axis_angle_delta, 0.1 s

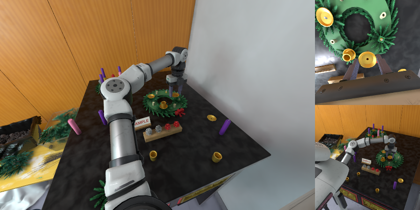R 754 -306 118, -1 0 -100, 11 -99 0, 51. Base. Head -18 38. Camera 252 -27 472, 75 -25 -62, -31 -95 0

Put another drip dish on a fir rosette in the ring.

position: 2.8 -4.3 -1.4; rotation: -0.29 -0.96 0.02 0.4; gripper: 4.7
base: 0.0 0.0 0.0
